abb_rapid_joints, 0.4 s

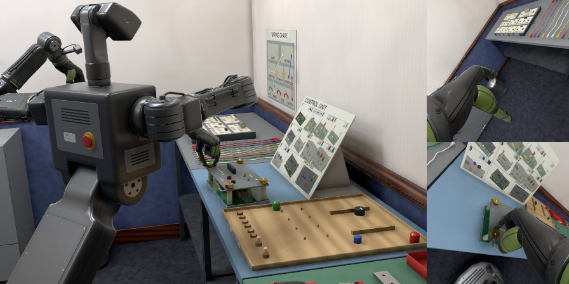R joints 95 4 -106 95 73 -105 147, 448 -19 83, 0 0 -100, 55 -84 0, 9, tips 16 30 124, 19 62 126, 7 45 62, -10 43 56, -22 42 51. L joints 107 104 -64 117 86 -99 30, 300 501 321, 0 0 -100, -94 -35 1, 96, tips 15 12 123, 21 -106 124, 4 -106 125, -13 -107 122, -28 -104 102. Torso joints 358. Base. Camera -821 -1066 579, 75 61 -25, 62 -78 -5
T_ROB_R: MoveAbsJ [94.7,4.3,-105.6,95.4,73.3,-105.5,146.8], vmax, fine, tool0;
T_ROB_R: g_MoveTo 8.9;
T_ROB_R: Set_thumb [15.6,29.7,123.9];
T_ROB_R: Set_index [19.0,62.5,125.8];
T_ROB_R: Set_middle [6.7,44.6,62.4];
T_ROB_R: Set_ring [-10.4,42.5,56.1];
T_ROB_R: Set_little [-22.0,42.1,51.1];
T_ROB_L: MoveAbsJ [107.4,103.9,-63.9,117.2,86.1,-98.9,29.5], vmax, fine, tool0;
T_ROB_L: g_MoveTo 96.0;
T_ROB_L: Set_thumb [15.1,12.0,123.1];
T_ROB_L: Set_index [21.1,-105.7,124.2];
T_ROB_L: Set_middle [4.0,-106.2,125.3];
T_ROB_L: Set_ring [-12.5,-106.9,121.5];
T_ROB_L: Set_little [-28.1,-104.4,102.2];
Set_torso [357.5];
Set_base [0.0,0.0,0.0];

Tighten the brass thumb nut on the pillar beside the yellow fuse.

T_ROB_R: MoveAbsJ [94.7,2.6,-105.9,91.9,76.7,-106.5,151.5], vmax, fine, tool0;
T_ROB_R: g_MoveTo 0.0;
T_ROB_R: Set_thumb [26.1,55.7,113.9];
T_ROB_R: Set_index [20.3,36.0,114.2];
T_ROB_R: Set_middle [6.7,44.2,62.7];
T_ROB_R: Set_ring [-10.1,42.2,56.0];
T_ROB_R: Set_little [-21.4,41.3,50.9];
T_ROB_L: MoveAbsJ [107.3,104.3,-64.2,117.5,86.1,-98.4,29.5], vmax, fine, tool0;
Set_torso [359.8];
Set_base [0.1,0.0,0.0];
